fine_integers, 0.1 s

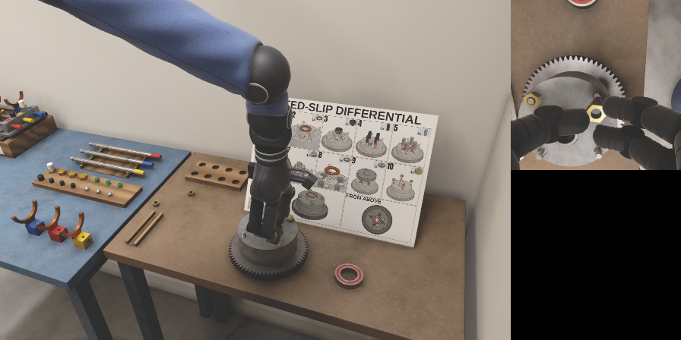R 511 -742 914, 0 -1 -100, -77 64 -1, 7, tips 0 -18 159, 15 15 161, -15 8 159. Base. Camera -131 -587 1524, 81 -15 -57, -22 -97 -6
51093,-74240,91356,-13311,28447,-133,684,0,-1760,15871,1517,1526,16065,-1517,823,15915,0,0,0

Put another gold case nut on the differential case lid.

51021,-74148,89889,-13315,28447,-130,0,0,-1541,15768,1517,1183,15920,-1517,806,15913,1,5,-3
